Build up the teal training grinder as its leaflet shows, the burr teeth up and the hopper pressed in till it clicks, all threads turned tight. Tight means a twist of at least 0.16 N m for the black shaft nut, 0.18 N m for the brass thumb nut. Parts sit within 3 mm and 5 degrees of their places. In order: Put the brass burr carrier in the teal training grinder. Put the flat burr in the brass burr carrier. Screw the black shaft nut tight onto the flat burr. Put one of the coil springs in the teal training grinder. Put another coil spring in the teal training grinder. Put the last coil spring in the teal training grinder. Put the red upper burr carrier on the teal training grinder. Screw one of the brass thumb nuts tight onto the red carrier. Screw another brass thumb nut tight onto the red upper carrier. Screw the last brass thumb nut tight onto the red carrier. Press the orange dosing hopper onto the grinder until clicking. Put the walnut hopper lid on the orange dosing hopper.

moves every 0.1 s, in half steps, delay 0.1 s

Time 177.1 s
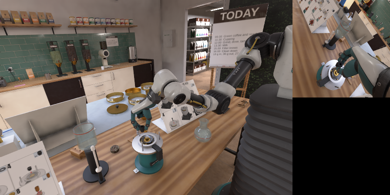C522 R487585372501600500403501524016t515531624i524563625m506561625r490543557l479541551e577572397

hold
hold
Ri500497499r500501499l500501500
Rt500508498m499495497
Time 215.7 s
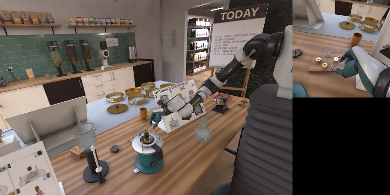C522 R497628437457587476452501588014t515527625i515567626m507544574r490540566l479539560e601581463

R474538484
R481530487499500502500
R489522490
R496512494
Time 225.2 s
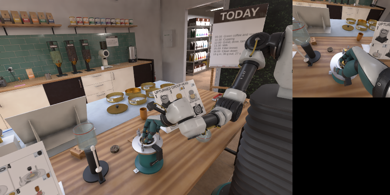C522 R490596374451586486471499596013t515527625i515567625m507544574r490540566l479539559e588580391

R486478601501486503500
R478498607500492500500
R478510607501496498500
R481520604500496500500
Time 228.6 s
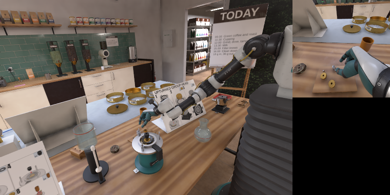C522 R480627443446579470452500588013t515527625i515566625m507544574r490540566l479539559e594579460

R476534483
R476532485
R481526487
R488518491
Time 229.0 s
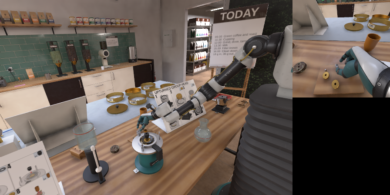C522 R476634440446579470452500588013t515527625i515566625m507544574r490540566l479539559e591582452

R496508494
R499502497
hold
hold
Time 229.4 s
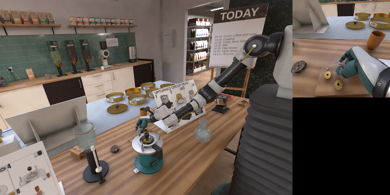C522 R474637439446579470452500588013t515527625i515566625m507544574r490540566l479539559e589583447

hold
Rt500506500i500496500
hold
Ri500495500
Rt500505500i500495500
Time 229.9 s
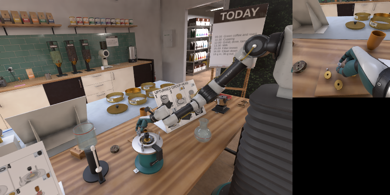C522 R474637439446579470452500588007t515532625i515563625m507544574r490540566l479539559e589583447

Rt500505500i501495500
Rt500505500i501495500
Rt500503499i500497499
Rt500504498i500496498m500500498r500500498l500500499
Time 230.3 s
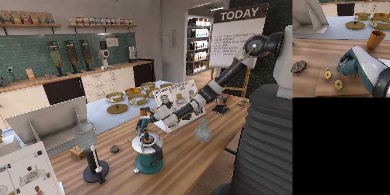C522 R474637439446579470452500588002t515535625i516560626m507544574r490540566l479539559e589583447

R503482499m500500497r500500497l500500498
R503458499
R509436488500494500500m500500497r500500497l501500498
R524428464501482498500
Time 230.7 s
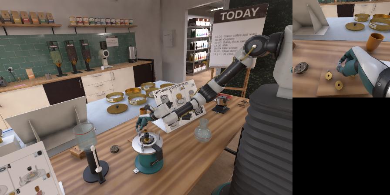C522 R474632439446578470452500588002t515535624i516560625m507544572r490540563l478539557e590582449

R538428444501472498500
R544428431500466500500
R545430429500466500500
R545430429500466500500
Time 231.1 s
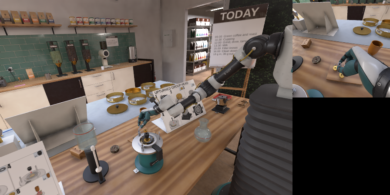C522 R481618427453579460436500577002t515535624i516560625m507544570r490540562l479539556e593579461

R545430429500466500500
R545432429500466500500
R545432429500466500500
R546432427501466498500
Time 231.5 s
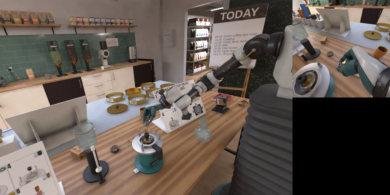C522 R491604413463579451420499560002t515535624i516560625m507544570r490540562l479539556e594573470

R546436425501468498500
R546442421498468499500
R542452420498470499500
R539464423500472500500
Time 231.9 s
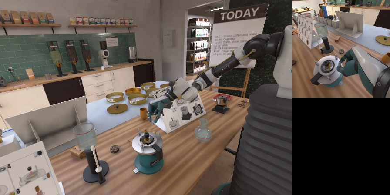C522 R501592397475579444408500540002t515535624i516560625m507544570r490540562l479539556e592568473

R530484441500478500500
R517508466
R507520488500496500500
R501516496
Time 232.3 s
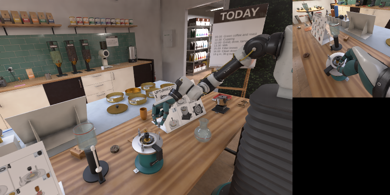C522 R506591387483579441404500528002t515535624i516560625m507544570r490540562l479539556e593576465

R501508498
hold
Rt501504499m500500499r500501499l500501499
hold
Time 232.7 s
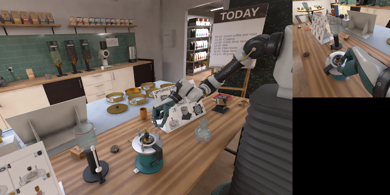C522 R506593387483579441404500528002t515535624i516560625m507544570r490540562l479539556e595578463

hold
hold
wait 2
R501500496
R502504494
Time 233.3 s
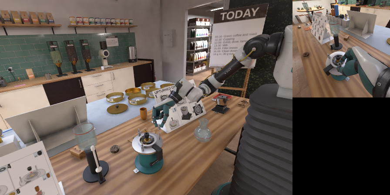C522 R506593387483579441404500528002t515535624i516560625m507544569r490541561l479540555e595578463

R502508494
R501510496
R501510498
R501510498
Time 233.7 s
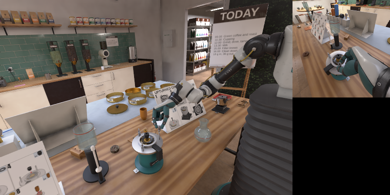C522 R506595387483579441404500528002t515535624i516560625m507544569r490541561l479540555e596580462

R501508498
R501508498
R503508499
R503510499
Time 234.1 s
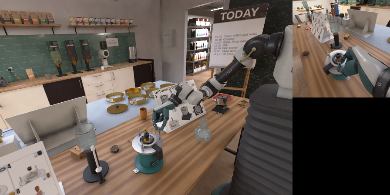C522 R506597387483579441404500528002t515535624i516560625m507544569r490541561l479540555e597581461

R501510498
R501510498
R501508498
R503508499
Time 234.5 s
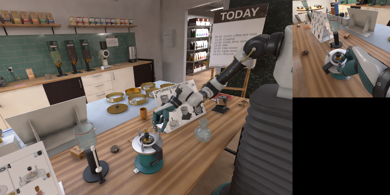C522 R506600387483579441404500528002t515535624i516560625m507544569r490541561l479540555e598582460

R501508496
R501510496
R501508498
R503510499
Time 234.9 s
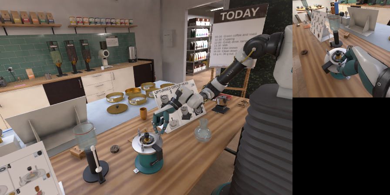C522 R506602387483579441404500528002t515535624i516560625m507544569r490541561l479540555e599583459

R503510499
R501510498
R501508498
R501508498
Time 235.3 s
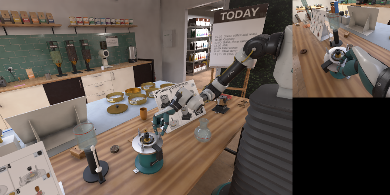C522 R506605387483579441404500528002t515535624i516560625m507544569r490541561l479540555e601584458

R503508499
R503510499
R501508498
hold
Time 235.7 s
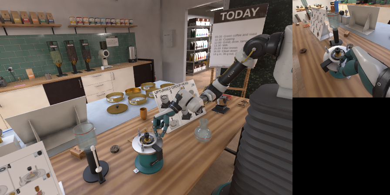C522 R506607387483579441404500528002t515535624i516560625m507544569r490541561l479540555e602585457

hold
hold
Rt501502500i500498500
Rt500501500i500499500
Rt500498500i500502500
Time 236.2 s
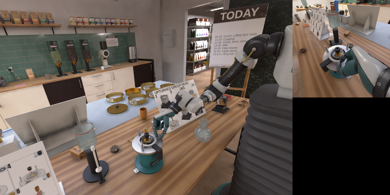C522 R506608387483579441404500528003t515535624i516560625m507544569r490541561l479540555e602585457

Rt500496500i500504500
Rt500489500i500510500m500500501r500500501l500500501
Rt500478500i500521500m500500502r500500502l500499502
Rt500479500i499523500m500499503r500499503l500499503
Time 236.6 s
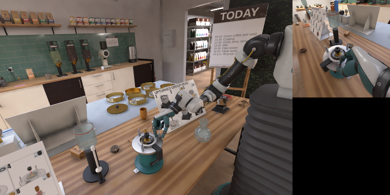C522 R506608387483579441404500528008t515530625i516563625m507544569r490541561l479540555e602585457

Ri499525500m499499503r500499503
Ri500515499m499500503r500500502
Ri500504500r500500502l501500501
hold
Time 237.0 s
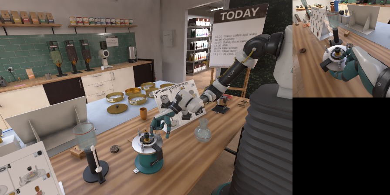C522 R506608387483579441404500528039t515510625i515585625m506543573r490540565l478539558e602585457

Rl500500501
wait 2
R501490503
R505476515
R515458523500500500500i501501500
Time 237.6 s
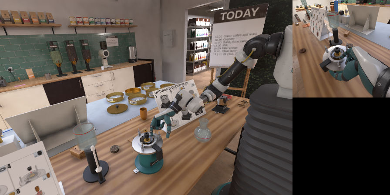C522 R507606388482579441404500528042t515509625i515587625m506544574r490540566l478539559e601583460

R532446524500504500500i500498500
R550444514500508500500i500497500
R566452501501510498500
R570466489501512498500
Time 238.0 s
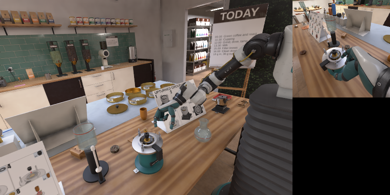C522 R515596392480579442406500533040t515509625i515585625m506544574r490540566l478539559e600574472

R564484483501512496500
R549494484501510496500
R526498488
hold
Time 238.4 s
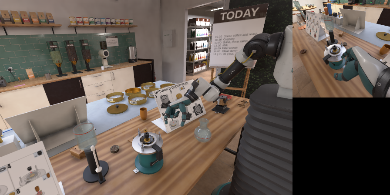C522 R525593390477580444408501539040t515509625i515585625m506544574r490540566l478539559e608582466

hold
hold
hold
hold
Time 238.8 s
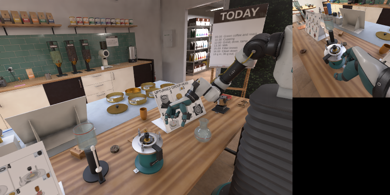C522 R525594390478580444408501539040t515509625i515585625m506544574r490540566l478539559e609583465

R502498494
R501500492502500501500
R500500494
hold
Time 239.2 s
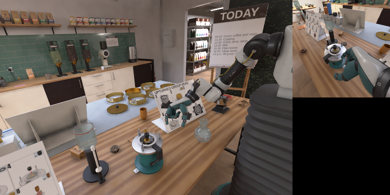C522 R525594389477580444408501539040t515509625i515585625m506544574r490540566l478539559e610585463

hold
B497500497
B488500486
B475501469
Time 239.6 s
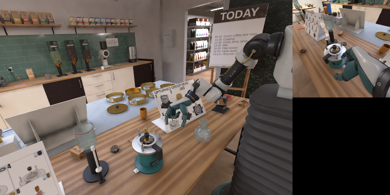C522 R525594391477580445408501540040t515509625i515585625m506544574r490540566l478539559e610584463

B462502453
B451502441
B444503432
B441503428
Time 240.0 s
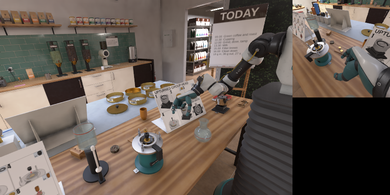C522 R545594426468580449416501555040t515509625i515585625m506544574r490540566l478539559e641584484

B444503432
B449503438
B457503448
B470501463
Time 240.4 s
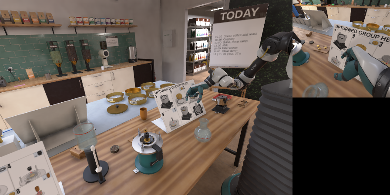C522 R569594456460580455426501568040t515509625i515585625m506544574r490540566l478539559e669585495

B484500480
B493499490
B493495488
B486490477
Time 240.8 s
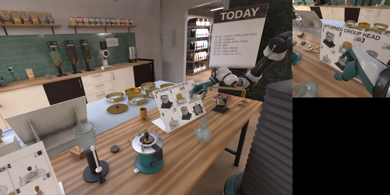C522 R577594465458580458430501572040t515509625i515585625m506544574r490540566l478539559e683585499

B477486465
B470483455
B465480448
B461478443
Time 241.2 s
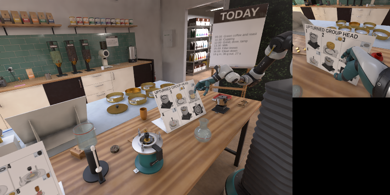C522 R596594492452580464440501580040t515509625i515585625m506544574r490540566l478539559e706583514

B460477441
B462478442
B465480447
B469482453
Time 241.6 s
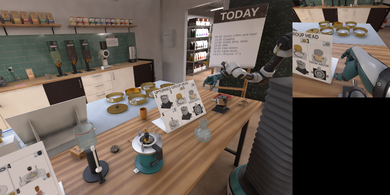C522 R620594519448580471453501588040t515509625i515585625m506544574r490540566l478539559e728585521

B475485462
B482489472
B490494484
hold
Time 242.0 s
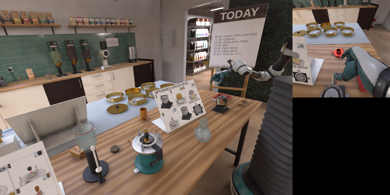C522 R640594534445580476462501592040t515509625i515585625m506544574r490540566l478539559e749585526

hold
hold
hold
hold
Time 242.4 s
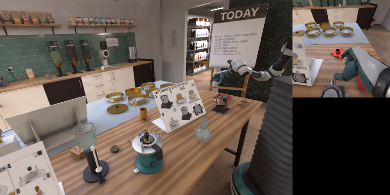C522 R639594534445580477462501593040t515509625i515585625m506544574r490540566l478539559e751585526

R489508517500498500500
R472522535500494500500
R457534553499490502500
R451540563499488502500
